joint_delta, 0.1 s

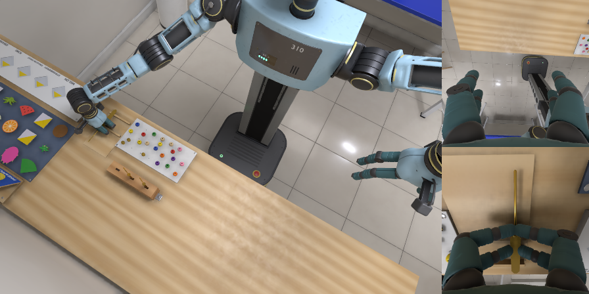R joints 32 35 5 42 25 -84 65, 461 -546 -2, -4 0 -100, -5 -100 0, 0, tips 19 -6 108, 19 6 107, -19 11 108, -19 -11 108. L joints 164 53 -137 89 128 -110 116, 404 341 528, 0 0 -100, 0 -100 0, 112, tips 19 66 131, 19 -66 131, -19 -66 131, -19 66 131. Torso joints 780. Base. Camera 716 68 1078, -36 -12 -93, -47 88 6

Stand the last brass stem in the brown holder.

R502500499495500502499500t500503499i500496498m500493495r500507496 L499499500499500500500500 B500500500
